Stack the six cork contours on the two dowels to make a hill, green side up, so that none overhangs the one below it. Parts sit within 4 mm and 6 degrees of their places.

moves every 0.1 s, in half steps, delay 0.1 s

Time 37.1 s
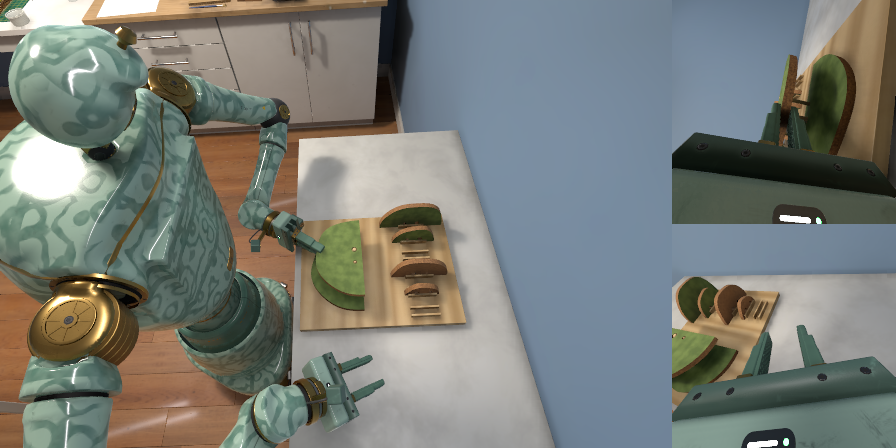C559 R510680274578550537543500410036e425624202 L484693345585503447498600502011e448668442

L500530500500500506524
L500522500
hold
hold
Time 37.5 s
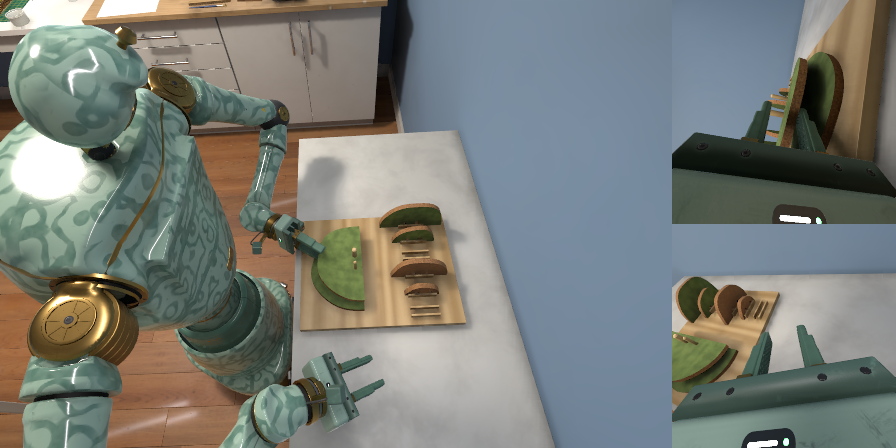C559 R510680274578550537543500410036e425624202 L484697345585505447495600502035e447669441

L498500500500500500522
hold
hold
hold
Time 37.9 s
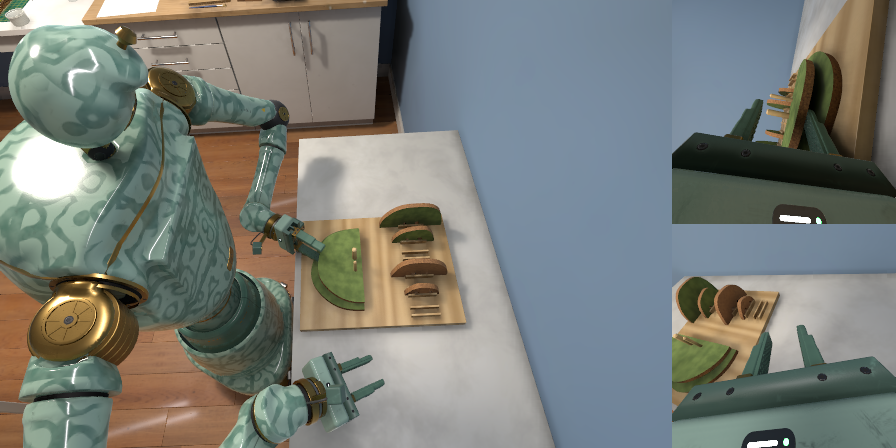C559 R510680274578550537543500410036e425624202 L484697345585505447495600502057e447669441

hold
L492500504
L483500511
L469498522
R500498504 L459496528498500500500
R505494522 L472486533490496507500
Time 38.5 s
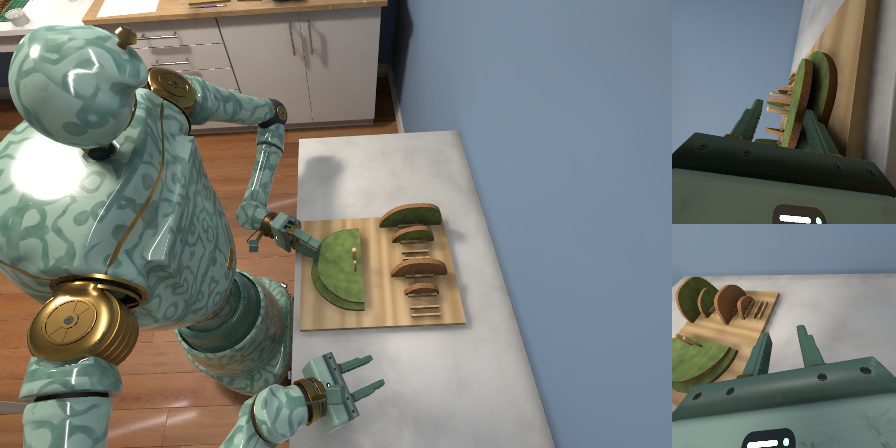C559 R510680274578550537543500410036e425624202 L480697348585505447495600502057e445669444

R510490544500502498500 L490476535483494515496e484484531
R515488561 L502472544479492519500e484474537
R518488571498504500500e582508530 L511472552475490521495e478468545
R518488575496508498500e592508541 L517474557473488521500e474462547
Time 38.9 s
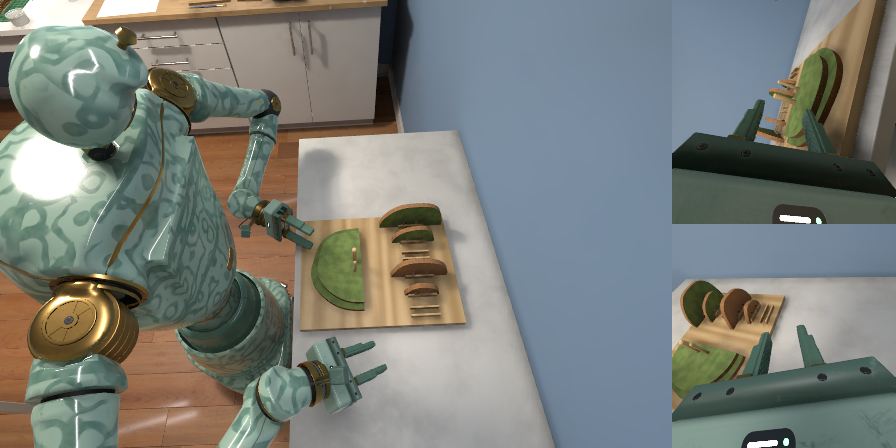C559 R512679283579549536542500409036e434625205 L476693356586508450486599491053e440665451

R518492577496510498500e597514551 L523476561475488521495e474456547
R518494577496510498500 L529482563475488521500e474452545
R518494575494512498500 L533484562475488519496
R516494575494514498500 L535486560475490519500
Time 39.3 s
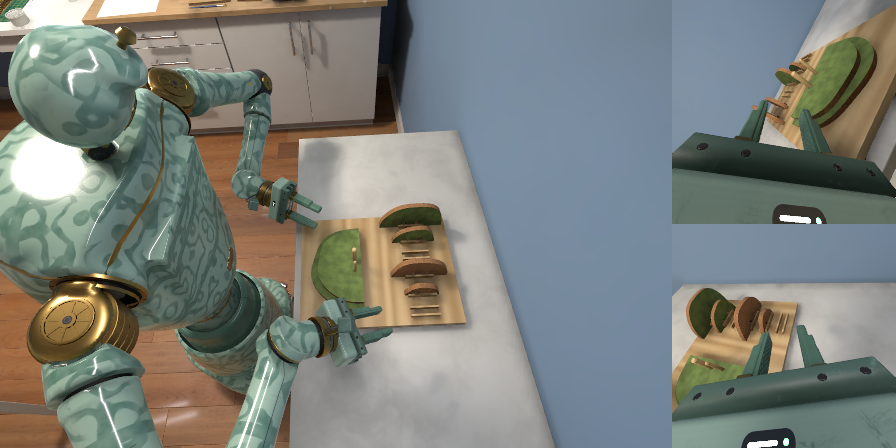C559 R516677299582550530536497407036e454628216 L481688369589513456471591470044e434656461

R516496577494514498500 L535488558475488521496
R516496577494516500500 L533490554475488521500
R516496575492516500500 L531490551475488521500
R516496575492516502500 L531490549475488521500
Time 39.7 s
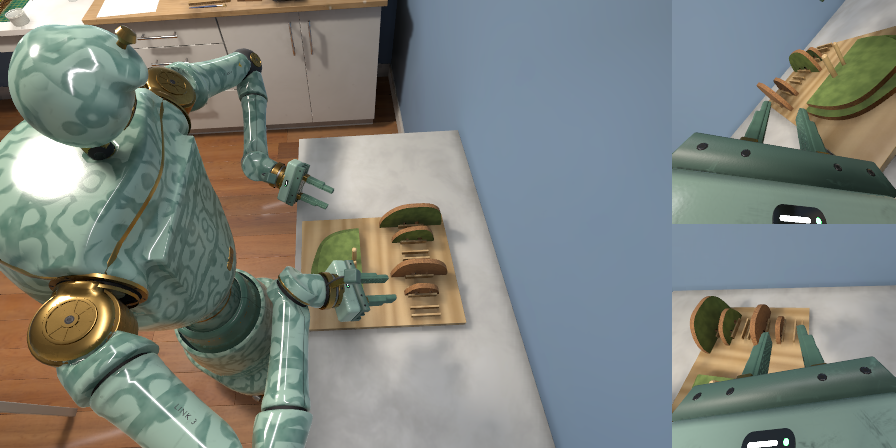C559 R520676316584550519526492404036e472634235 L489686382590519460461578450036e428646469

R514498575494516504500e545514604 L528492545475488521500
R514498575494514506500 L526492541475488521500
R514496577494512506500 L524490539477486521500
R512500577497512510500 L522492537477486521500
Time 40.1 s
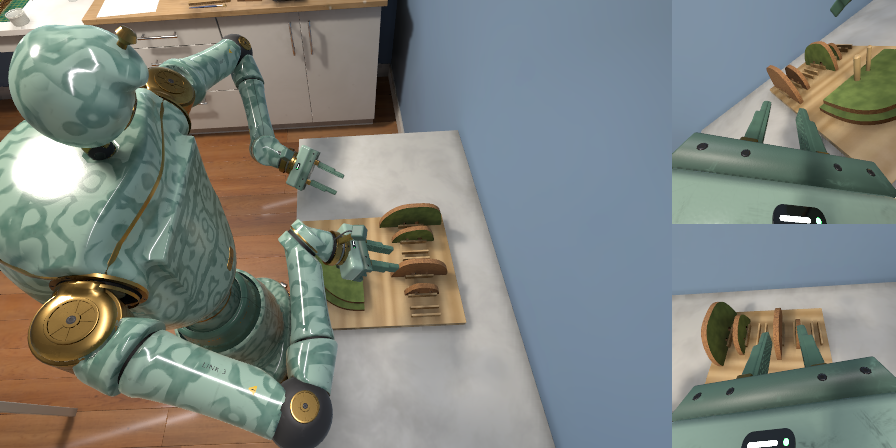C559 R524676333584554506515487402036e482637258 L495684392590527464456559433036e423638473

R512500577499512512500 L520492533475488521500
R514500577501510516500 L518492533477488523500
R516502577503508518500 L516492531477488523500
R518504577507506520500 L516492529477486523500
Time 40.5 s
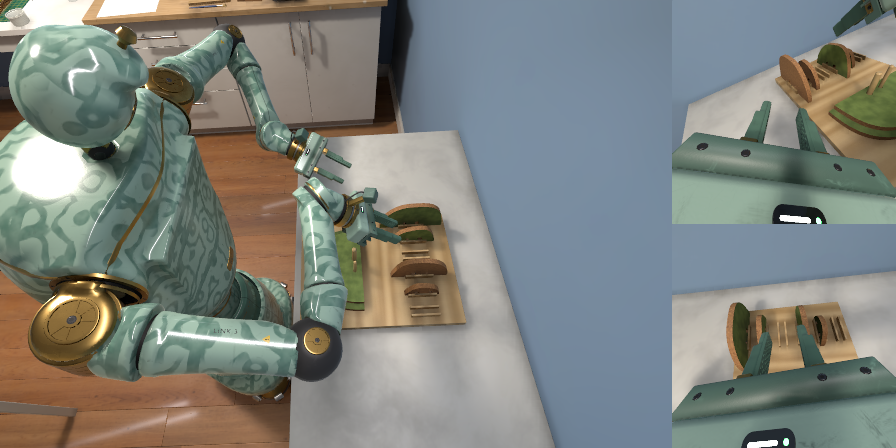C559 R527676350579561497507487401036e485638279 L500682400588535468455538419036e419633475

R518506577509504522500 L516492529477486523500
R520510571511502521500 L513492527477488521500
R521514563513502521500 L511490527479488521500
R523520549513502515500 L509490524481490519500
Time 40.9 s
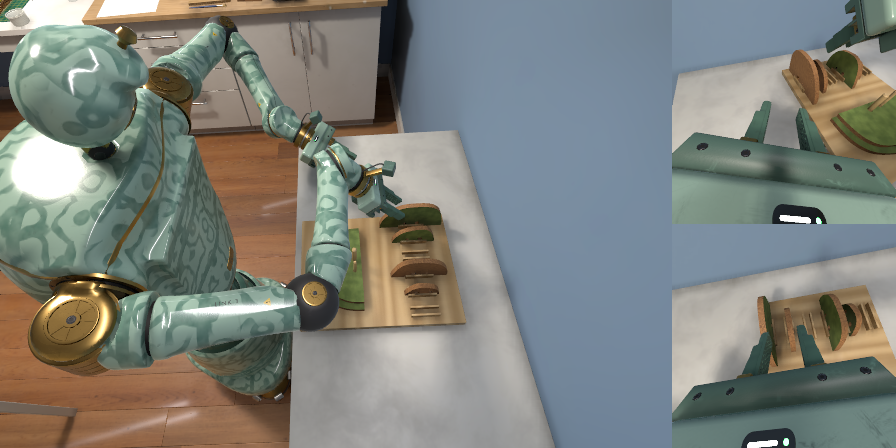C559 R531678366568573498505492400036e483637296 L503681406584544469459515410036e416628476

R524524531510500509500 L507492520485492515500
R517516515506498506500 L505496510492496508500
hold
hold
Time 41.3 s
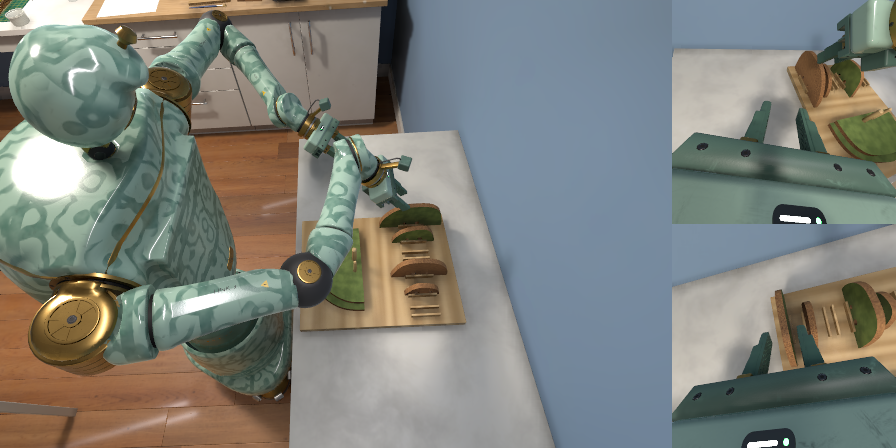C559 R535683374560580502504499400036e480637304 L505679410581550469464500407036e414626477

R502498498
hold
hold
hold
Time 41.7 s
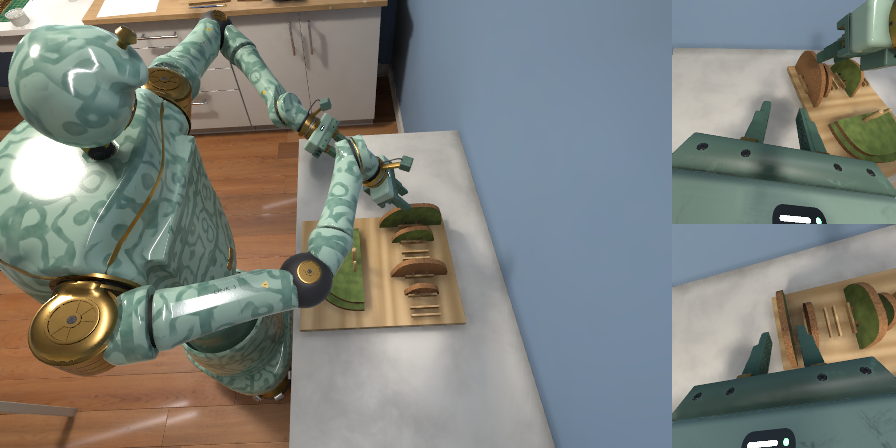C559 R535683374560580502504500400036e481637304 L505679410581550469464500407036e414626477

hold
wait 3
R516520499
R532540498
R532544500
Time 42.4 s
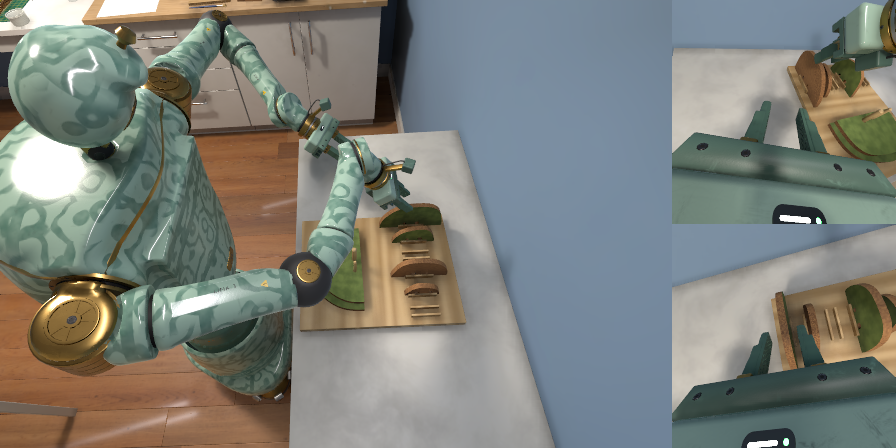C559 R538686374560580502504500400036e480638305 L505679410581550469464501407036e414626477

R526534501
R514518499
hold
hold
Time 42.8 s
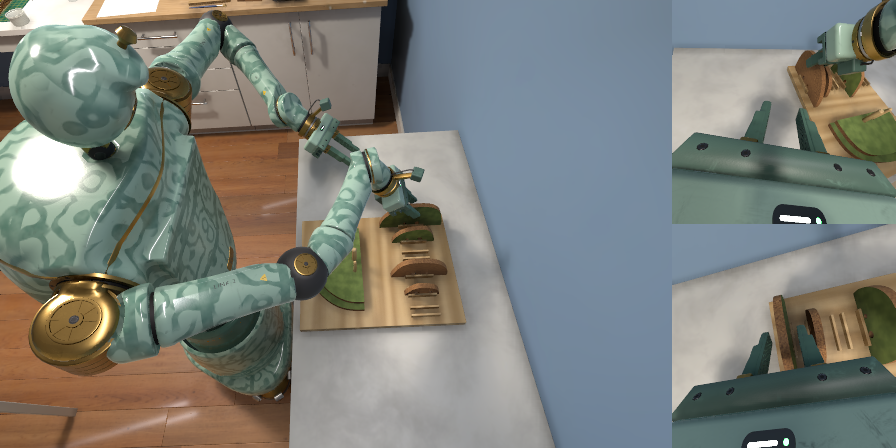C559 R542692374560580502504500400036e478640308 L505679410581550469464500407036e414626477

R500498500500500500464
hold
hold
hold
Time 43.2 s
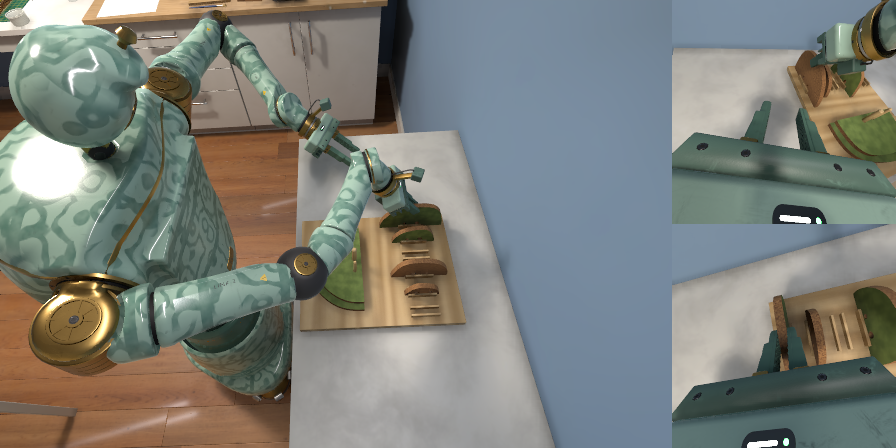C559 R543692374560580502504500400011e478640308 L505679410581550469464500407036e414626477

R498496500
R498480500
R498460500500500498500
R498446500502490494500
R496440502503480488500
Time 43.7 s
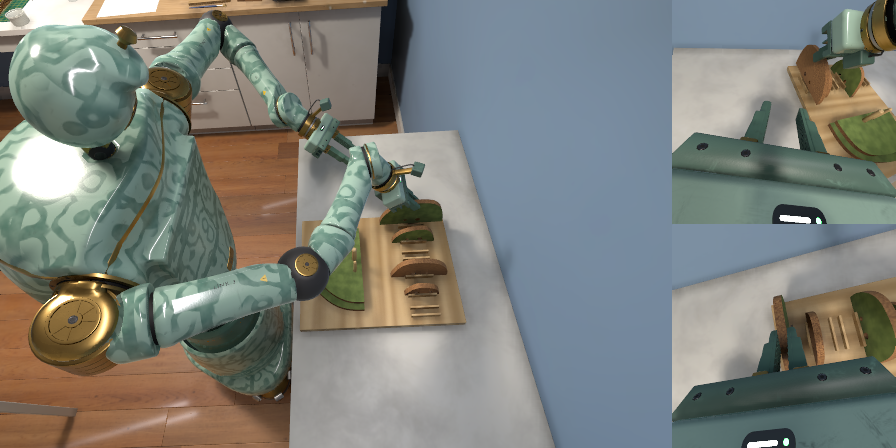C559 R542686375561579503505500400011e479638307 L505679410581550469464500407036e414626477

R494448502503474484500
R490456503501470482500e517488447
R486468501499468482500e515488445
R482476501499466482500
